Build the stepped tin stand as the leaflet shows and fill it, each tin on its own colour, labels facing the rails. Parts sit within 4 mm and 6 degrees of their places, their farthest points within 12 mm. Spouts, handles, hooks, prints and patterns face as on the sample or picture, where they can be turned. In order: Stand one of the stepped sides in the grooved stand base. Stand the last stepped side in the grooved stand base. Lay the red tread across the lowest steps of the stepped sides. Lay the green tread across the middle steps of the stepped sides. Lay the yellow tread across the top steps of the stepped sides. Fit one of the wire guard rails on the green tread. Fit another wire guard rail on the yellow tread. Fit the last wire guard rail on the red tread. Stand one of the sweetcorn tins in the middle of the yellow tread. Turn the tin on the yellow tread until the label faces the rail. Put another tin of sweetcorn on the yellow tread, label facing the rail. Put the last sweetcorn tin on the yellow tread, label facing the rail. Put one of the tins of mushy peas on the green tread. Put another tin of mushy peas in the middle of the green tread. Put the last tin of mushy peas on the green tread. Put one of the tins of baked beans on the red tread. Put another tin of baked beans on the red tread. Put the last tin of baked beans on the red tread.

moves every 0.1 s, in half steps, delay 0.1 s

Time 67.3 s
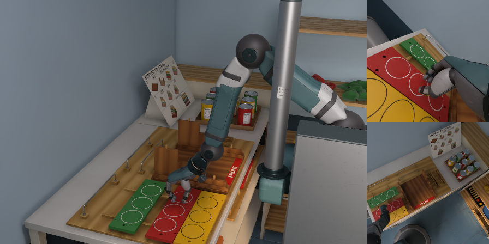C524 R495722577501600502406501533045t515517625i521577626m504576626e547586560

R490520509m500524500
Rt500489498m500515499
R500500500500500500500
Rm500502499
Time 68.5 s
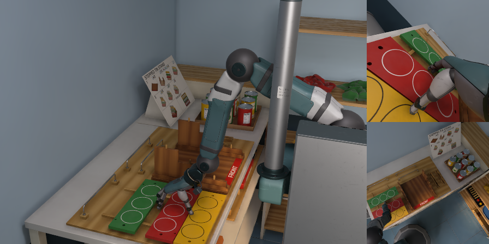C524 R493733578501600502406501533096t515485622i521606624m504606625e542595563

Rt501503501
Rt501504501
hold
R503516497t500513503i500496501m500495500
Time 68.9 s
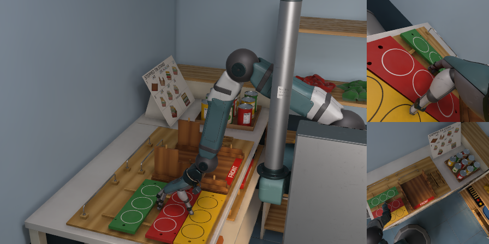C524 R493733578503600501406502533096t515485622i521606624m504606625e542595563

hold
Rt500513503i500493501m500495500
Ri500494500m500495500
Rt501512502i500499500m500495500
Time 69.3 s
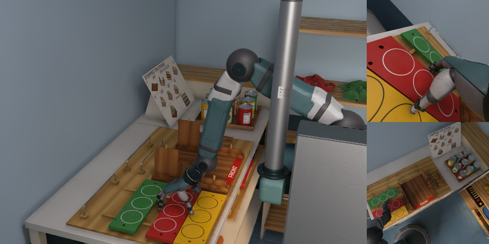C524 R493733578504600501406503533096t515487622i521599625m504600625e542595562

Ri500502500m500495500
Rt500509502i500497500m500499500
R500516500t501517503i500490501m500496500
Rt501527504i500484501m500492500
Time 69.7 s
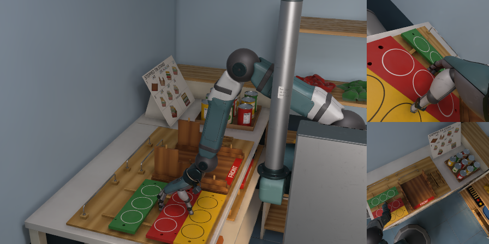C524 R493733578504600501406504533096t515488623i521598625m504599625e542595562

Rt501535504i500481502m500490501
Rt501536504
Rt502535503i499482501m500491500
hold
